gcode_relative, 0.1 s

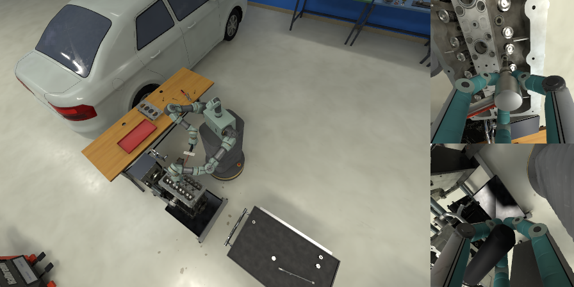R 340 -53 929, 21 -3 -98, -61 78 -15, 3, tips 0 -8 145, 9 5 146, -10 4 147. L 660 192 995, 16 5 -99, 78 60 16, 15, tips 0 24 145, 11 -5 145, -10 -3 146. Base. Camera 608 860 2515, -25 -43 -87, -78 62 -9

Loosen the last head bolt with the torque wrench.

T1 G91 G1 X0.0 Y0.0 Z0.0 A0.0 B0.0 C0.0 S0.6
T1 M100 (thumb) 0.0 -0.8 1.2
T2 G91 G1 X0.0 Y0.0 Z0.0 A0.0 B0.0 C0.0 S26.4
